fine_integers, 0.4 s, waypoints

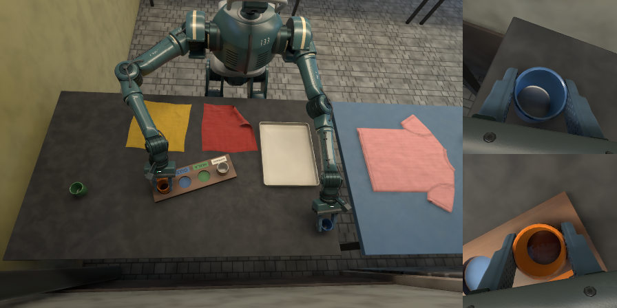R 633 -339 844, 50 1 -87, 4 -100 1, 46. L 798 314 837, 74 7 -66, 11 -99 1, 47. Base. Camera 908 -151 1796, -41 9 -91, 3 100 8
63316,-33890,84437,-30326,-662,-8055,4648,79780,31405,83738,-28312,-1598,-12723,4739,0,0,0

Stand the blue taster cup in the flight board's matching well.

63261,-33987,84395,-30310,-657,-8148,6261,79854,31376,83689,-28340,-1665,-12617,4461,11,24,0
